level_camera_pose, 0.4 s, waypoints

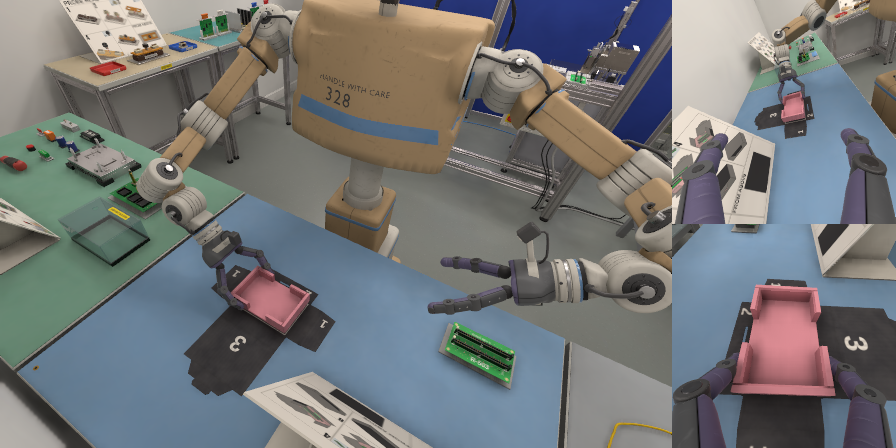R -151 647 450, 61 71 -36, -50 0 -86, 89, tips 0 -53 146, 0 53 147. L 198 425 317, -87 43 26, 41 33 85, 126, tips 0 75 146, 0 -74 147. Base. Camera 682, 4 69 72, 100 -6 0
R462662363561571464450500414089t500500500i500500500 L550606329413543526541533585126t500500500i500500500 B500500500

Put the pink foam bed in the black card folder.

R462663362561571464449499414074t500528497i500458493
